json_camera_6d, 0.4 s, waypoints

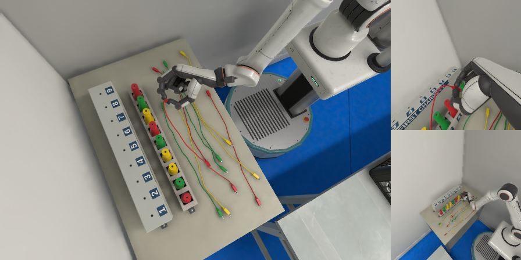R -104 -97 764, -66 70 27, -71 -70 4, 0, tips 24 53 154, 26 80 157, 9 64 89, -15 61 80, -31 59 72. Base. Camera 891, 7 -31 -95
{"arm": {"position": [-0.104, -0.097, 0.764], "rotation": [-0.222, 0.165, -0.961, -0.714, -0.699, 0.045], "gripper": 0.000, "thumb": [0.024, 0.053, 0.154], "index": [0.026, 0.080, 0.157], "middle": [0.009, 0.064, 0.089], "ring": [-0.015, 0.061, 0.080], "little": [-0.031, 0.059, 0.072]}, "base": [0.000, 0.000, 0.000]}

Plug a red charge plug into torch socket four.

{"arm": {"position": [-0.155, -0.037, 0.769], "rotation": [-0.105, -0.185, -0.977, -0.639, -0.740, 0.209], "gripper": 0.000, "thumb": [0.028, 0.075, 0.142], "index": [0.030, 0.059, 0.143], "middle": [0.009, 0.064, 0.089], "ring": [-0.015, 0.061, 0.079], "little": [-0.030, 0.059, 0.073]}, "base": [0.000, 0.000, 0.000]}
